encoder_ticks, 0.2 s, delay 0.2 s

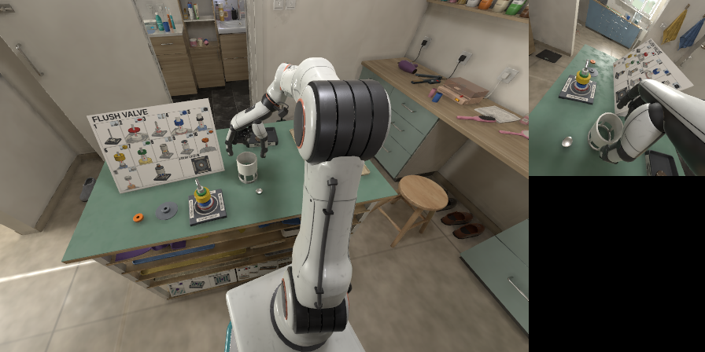R joints 19 16 95 14 91 -121, 573 -22 137, -11 8 -99, 42 91 3, 68, tips 21 5 177, 21 128 178, 9 62 105, -14 57 94, -30 55 85. Torso joints 462. Camera 14 127 647, 62 -24 -75, -37 -93 0
2263,2233,3129,2203,3080,672,68,21,5,177,21,128,178,9,62,105,-14,57,94,-30,55,85,462

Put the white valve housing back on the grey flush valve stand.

2262,2248,3160,2229,3035,659,58,21,15,177,22,119,178,9,62,103,-14,57,92,-30,55,83,462
